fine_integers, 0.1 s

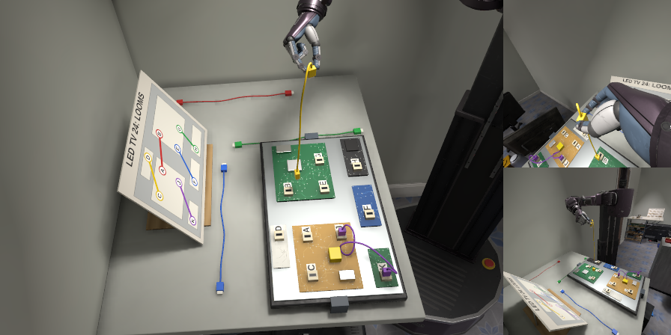R 340 -413 437, 44 65 -62, 83 -56 0, 6, tips 13 26 105, 13 51 105, 5 38 53, -8 36 47, -18 35 43. Base. Camera 1019 -71 1040, -50 -38 -78, -55 83 -6
34047,-41328,43746,-22154,-11732,-10746,574,1303,2604,10462,1297,5125,10523,539,3752,5258,-844,3580,4668,-1835,3511,4290,0,0,0

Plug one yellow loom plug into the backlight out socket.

33586,-41474,43483,-22481,-11760,-10421,0,1487,4119,9957,1493,3621,9939,535,3760,5260,-859,3532,4716,-1805,3510,4287,0,0,2
